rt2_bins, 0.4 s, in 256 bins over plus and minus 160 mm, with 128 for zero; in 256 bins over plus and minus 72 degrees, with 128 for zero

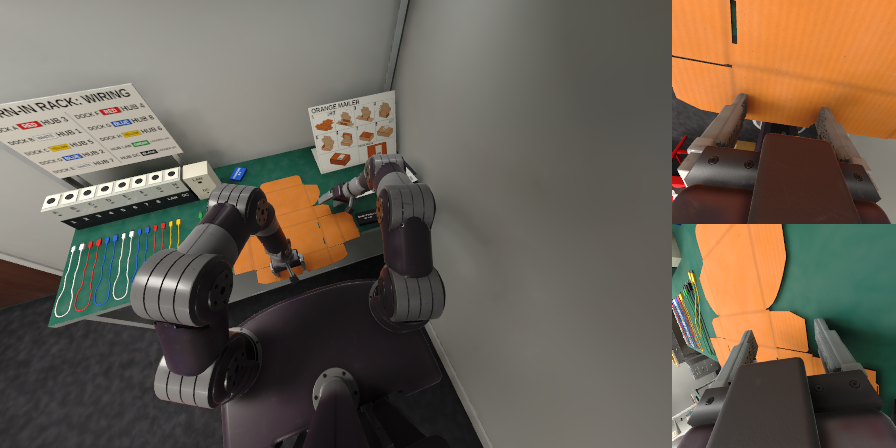R 568 -174 847, 31 60 -74, 1 -78 -63, 75. L 334 55 812, 1 0 -100, 0 -100 0, 90. Base. Camera 8 -23 1657, 48 -16 -87, -32 -95 0

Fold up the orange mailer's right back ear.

0 128 141 127 128 128 128 51 129 128 115 128 128 128 12 128 128 128
